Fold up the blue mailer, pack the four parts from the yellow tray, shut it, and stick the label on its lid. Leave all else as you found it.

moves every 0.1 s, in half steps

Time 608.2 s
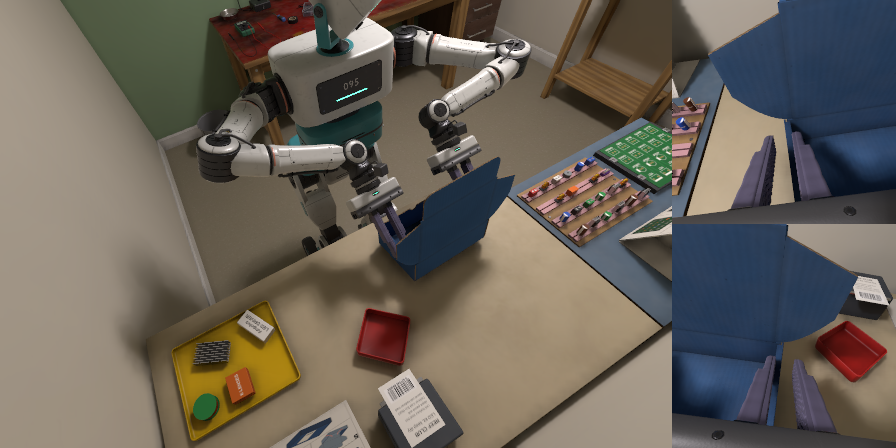C554 R521682356542562433415500447022e425616380 L574682388541562433414500448022e605635480

R497452499e498458501 L503452501e500458500
R496456497e498458501 L503456501e500460500
R498462496e500462500 L503462501e500462500
R502464499e500464500 L500464500e500462500
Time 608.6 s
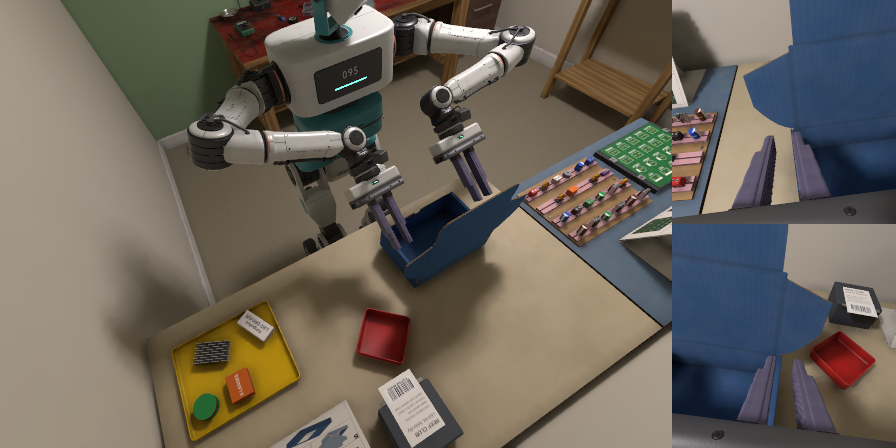C554 R521671356541562433415500448022e425607380 L574672389541562433415500448022e605626480

R500468500e500468500 L500468500e500466500
R500480500e503474496 L499480498e499474498
Re503486496
L500502500
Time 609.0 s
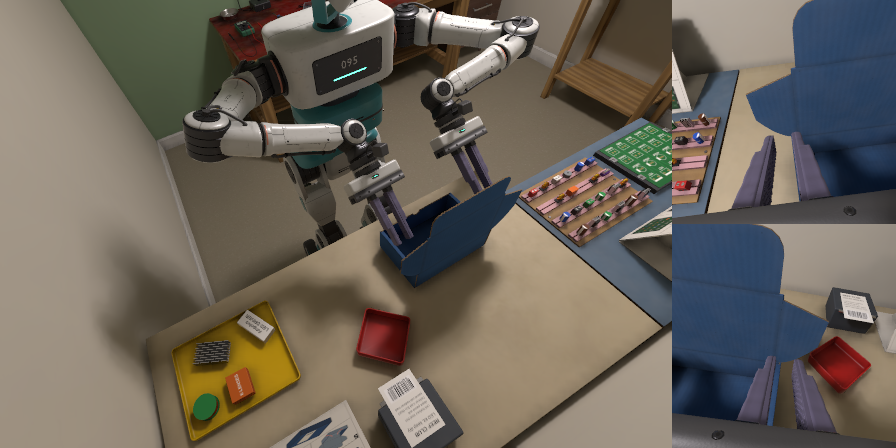C554 R521668356541562433415500448022e425602379 L574668388541562433415500448022e605621480

hold
hold
R492498497503502501513 L504500505501500502512
R447502485520514506500 L531502532515500508500
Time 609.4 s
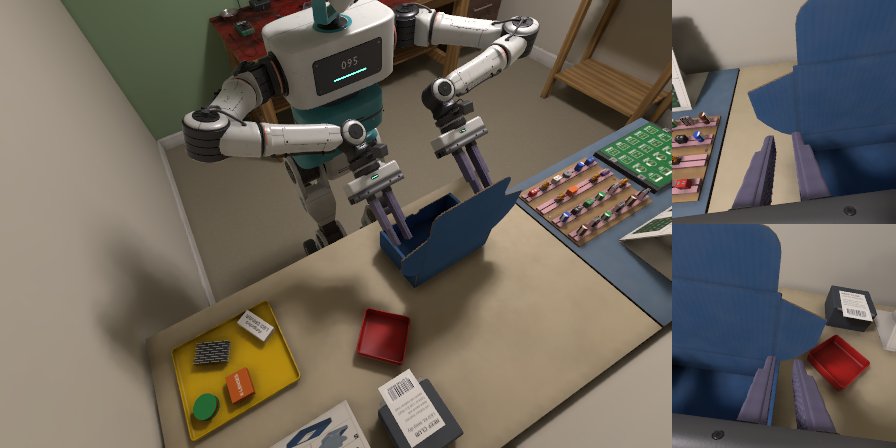C554 R519668355539564434414500449023e425602380 L575669390540563434415500448022e606621481

R397506474536526510525 L558504561530500517522
R376504468538526511500 L562502575537500522500
R377506461531522510512 L553502575539500526508
R381510454524518509500 L538504571541502527500
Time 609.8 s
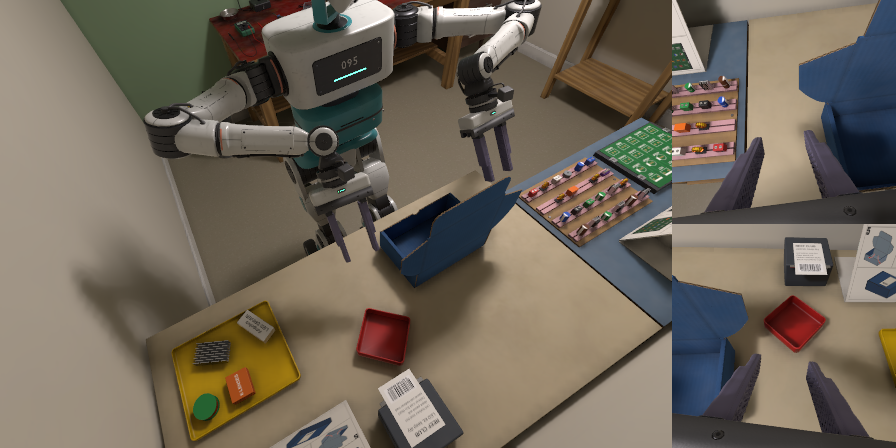C554 R493669347524581446406505466059e405601384 L588669405527585454415500448052e611616497

R383510449519514507511e412514533 L526504569545502525508
R383510449518512505500e420518536 L521502568546500527500
R385510448516512506512e432520534 L519500564543500526500
R385510448516512506500e446522530 L511500541527500516500
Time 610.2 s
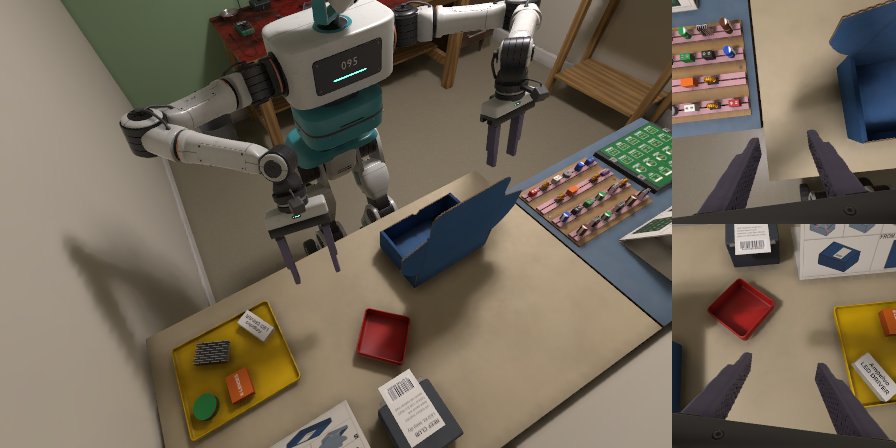C554 R468671336516588456403505475081e388605391 L592669419509598483414499449060e611614501

R385508448516512506511e456518528 L502500514
R384510451516512506500
R386510450514512507512
R387508447514512507500
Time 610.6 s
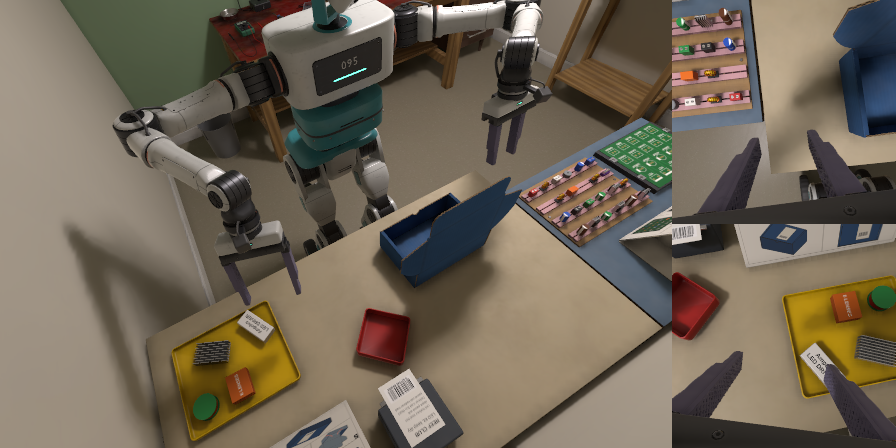C554 R443673325510593466401504484104e379610397 L592669420509598485414500449060e611614500

R385508448516514506512
R386508450516514506500
R386508450514512507511
R386508450514512507500e521490483
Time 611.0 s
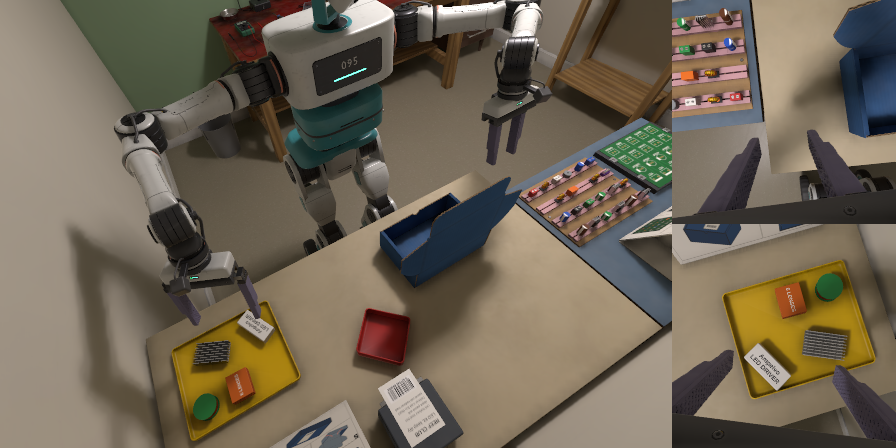C554 R417675315504597477400503494127e379611397 L592669420509598485414500449060e611614500

R394506453514510507500
R434502469509506505500
hold
hold
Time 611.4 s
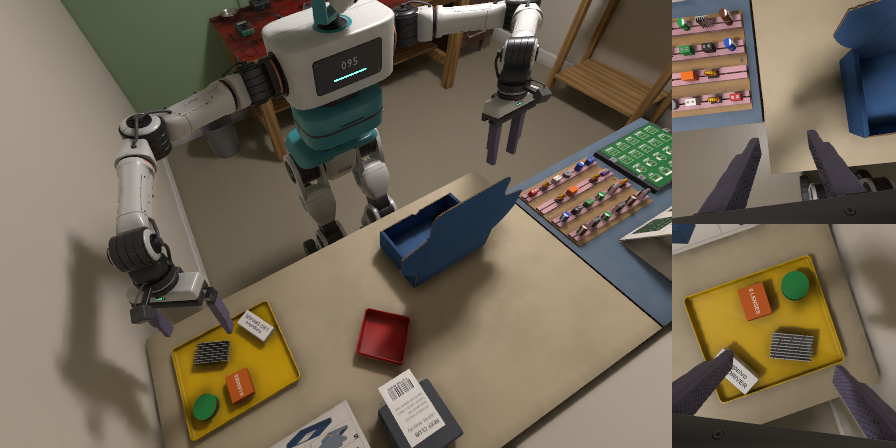C554 R406676310501599483400501498127e384610393 L592669420509598485414500449060e611614500

R500498500
hold
hold
R500498500 L501498502
R498498501
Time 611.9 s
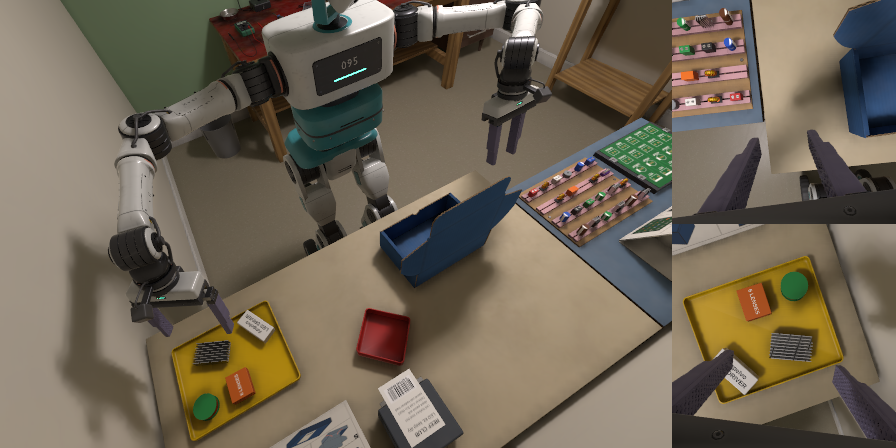C554 R406676310501598483400500498127e383610393 L592669420509598485414500449060e611614500

hold
hold
hold
B504500502
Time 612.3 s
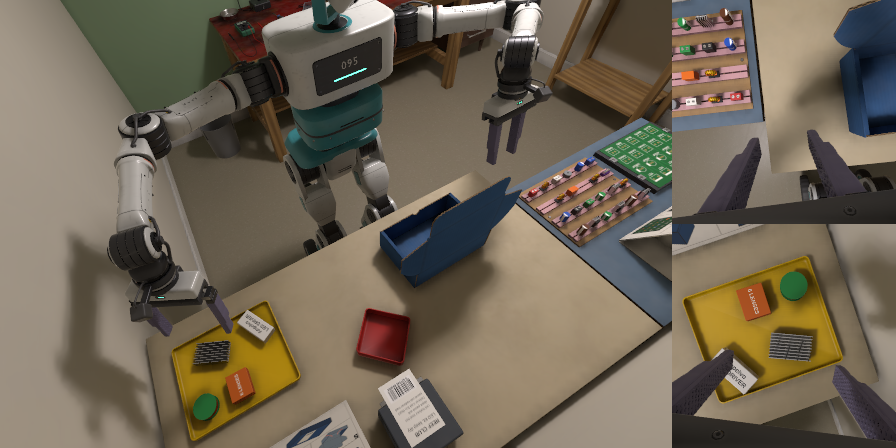C554 R406675310501598483400500498127e383610393 L592669420509598485414500449060e611614500

B513500507
B520500511
B519500510
L500500500
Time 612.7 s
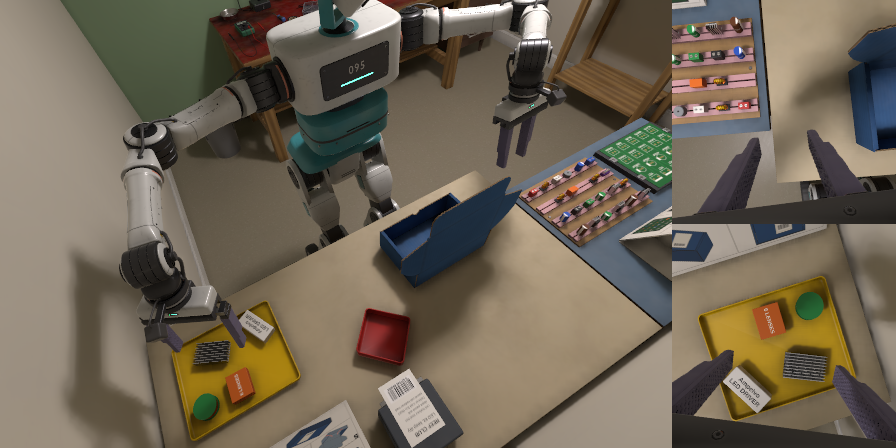C554 R415676301501599483400500495127e389610385 L598669416509598485416500446060e614614498

hold
hold
hold
hold
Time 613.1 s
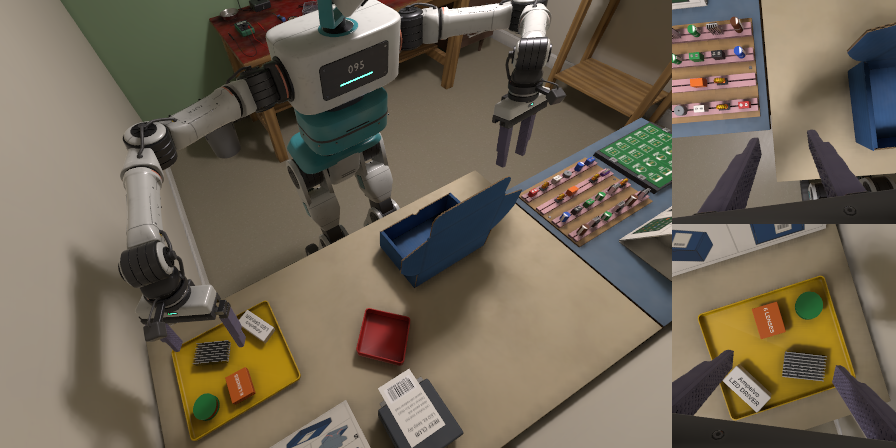C554 R414676302501598483400500495127e389610385 L597669417510598485415500447060e614613498

hold
hold
R490520465487512502482
R479540428473524504463
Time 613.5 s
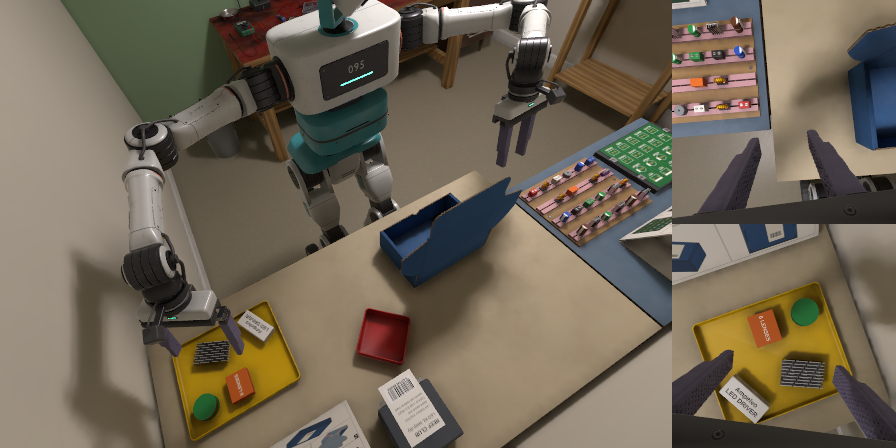C554 R412678297499597477400499501127e390610384 L597669417510598485415500447060e614613498

R472550414467528505500
R471548416467528505460
R474546422469528504478
R477550429470524503500
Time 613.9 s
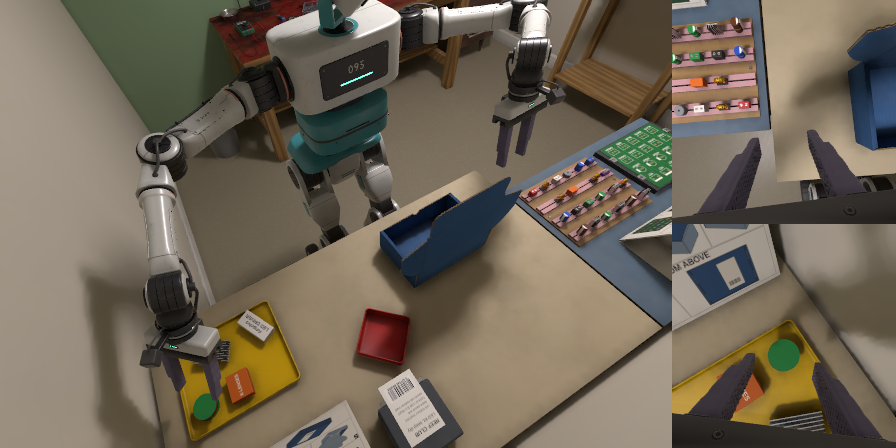C554 R407689279489589457403499522074e394614381 L597669417510598485415500447060e614613498

R486558456481514502500
R494566483491506500500
R497560495
R499548498498500501462
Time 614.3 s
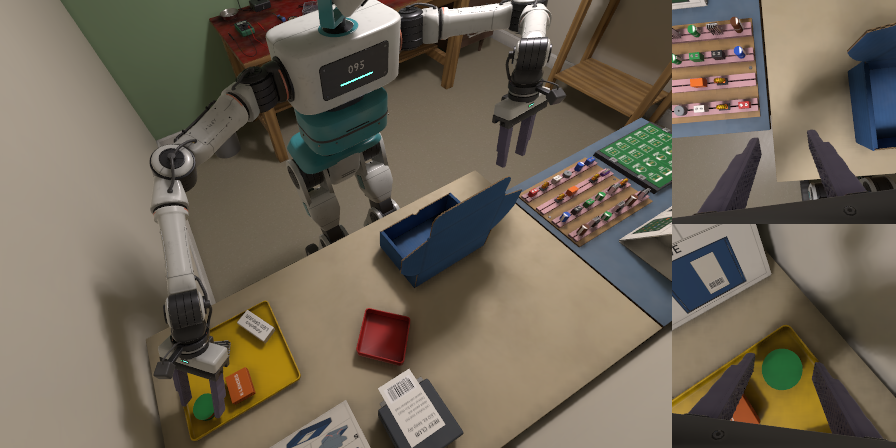C554 R405702275487587452404500527064e399620378 L597669417510598485415500447060e614613498

R500526500
hold
R499506503
hold
hold
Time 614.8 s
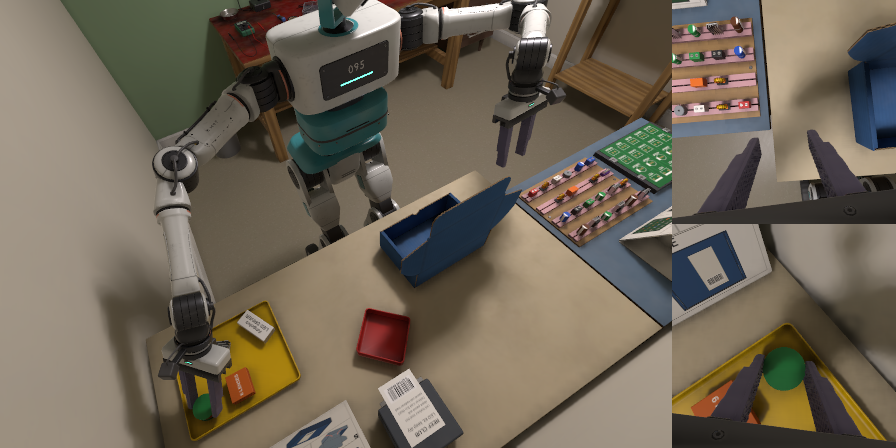C554 R406703275487586451404500527050e399622378 L597669417510598485415500447060e614613498

R502474504 L512498507
R510444511502498499500 L525494515500502500500
R540442532500492500500e466462521 L532492520500504500500
R571464557500484500500 L532494520
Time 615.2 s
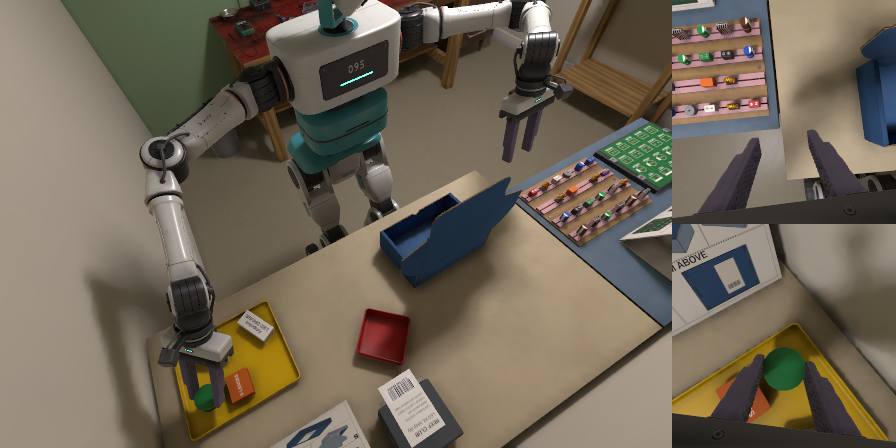C554 R412694280489586451403500522050e395617380 L603668420509598485415500448060e615614502

R589482571500482500500 L533494518500502500500
R593486575502480499500 L530494517
R596486576502480499500 L519496511500502500500
R598486577502480499500
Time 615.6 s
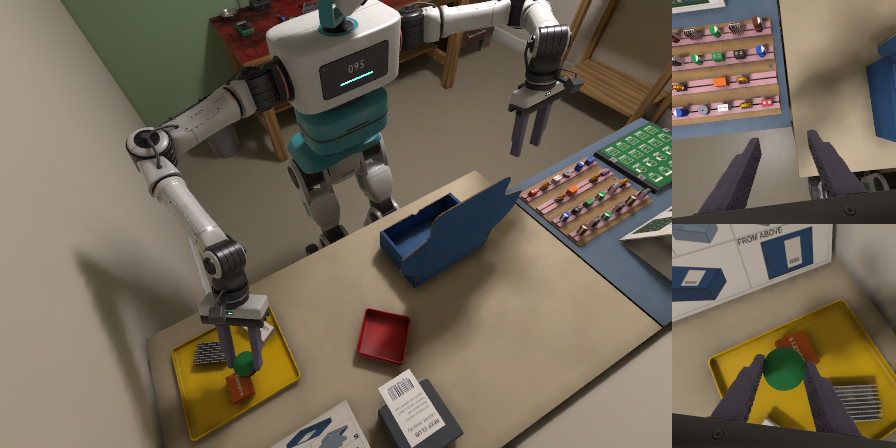C554 R432691297496586449400500508050e387614386 L608667423509598485414500449060e615614506

R598488577502480499500e497490504
R596488576502480499500e505488497
R597486578502478499500e509486496
R598486577502478499500
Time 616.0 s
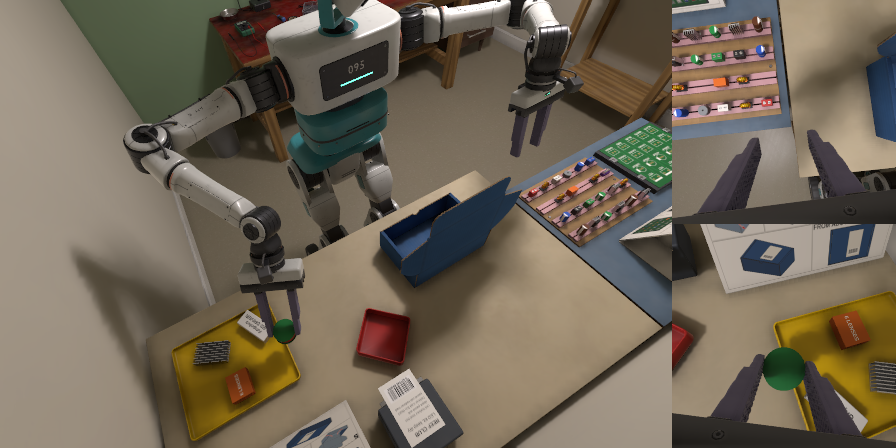C554 R453688313504586450400500492050e388612386 L608667423509598485414500449060e615614506

R597488578500480500500
R597488578500480500500
R597486578502480499500
R596486576503480501500
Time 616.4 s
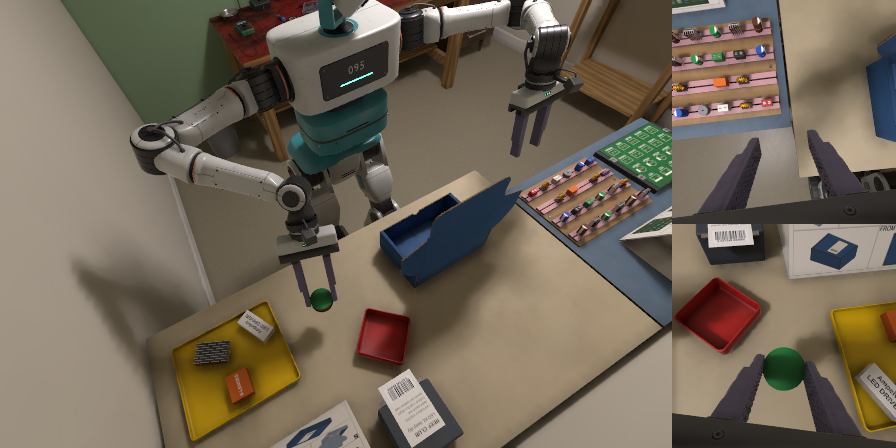C554 R474685330511586451403500478050e394609382 L608667423509598485414500449060e615614506

R596488576500480500500e554476474
R597488578500480500500e563474475
R597486578502478499500e569478476
R598490576502480499500e580482478
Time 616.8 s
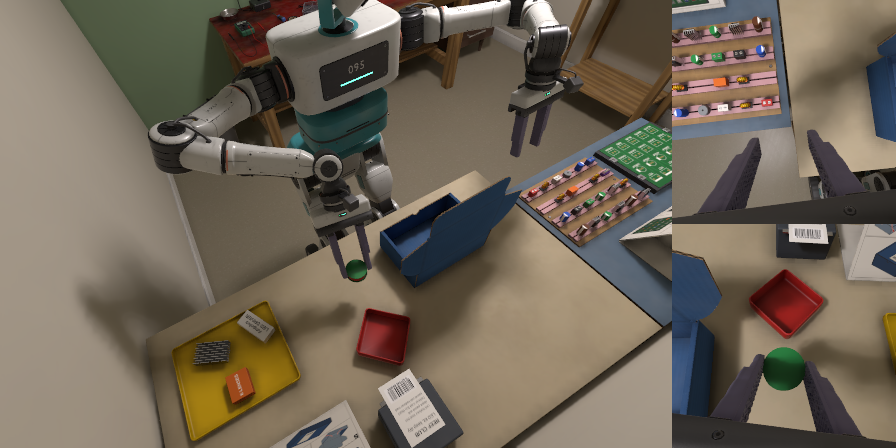C554 R495682347518587453407500463050e408604376 L608667423509598485414500449060e615614506

R599492568502484499500e588480480
R601494563500488500500e601486483
R605496559499492498500e608486491
R606500556501494497500
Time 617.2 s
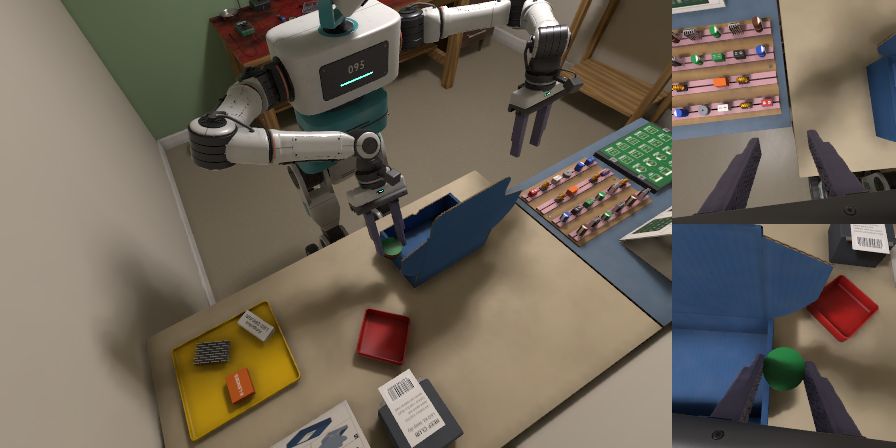C554 R517681361522586455410500456050e430600373 L608667423509598485414500449060e615614506

R607500553502492499500
R607500553500492500500
R607502553499494498500
R607502553499494498500
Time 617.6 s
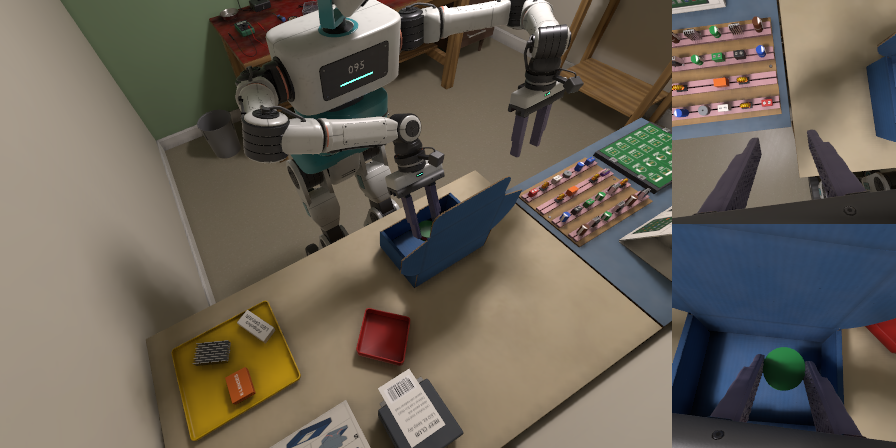C554 R541682372523587456412500452050e455601375 L608667423509598485414500449060e615614506

R604502551499494498500
R597510542499494498500
R570538511
R542566480
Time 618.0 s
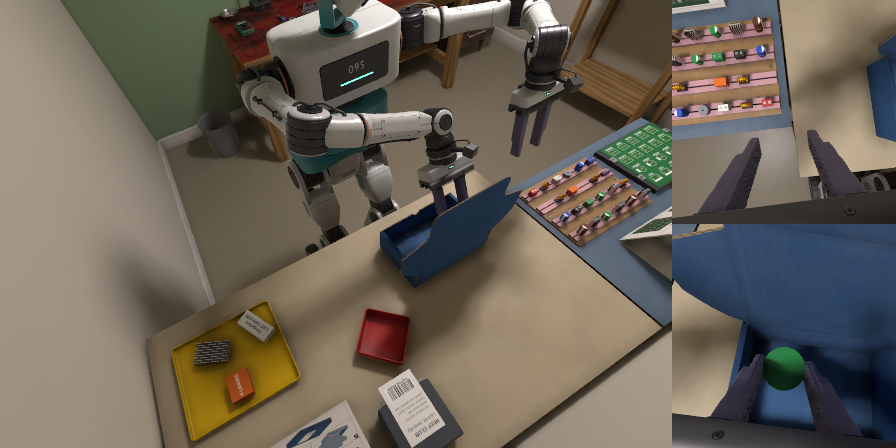C554 R559687378524587457414499450050e474606383 L608667423509598485414500449060e615614506

R519580471
R508578479
R501562488
R500544496500498500510
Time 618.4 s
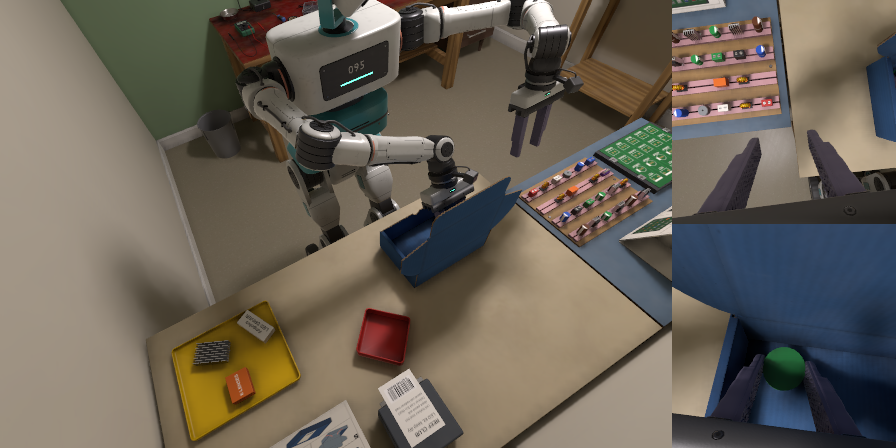C554 R561702375525587457414500449050e477616383 L608667423509598485414500449060e615614506

R499524498
hold
hold
hold
hold
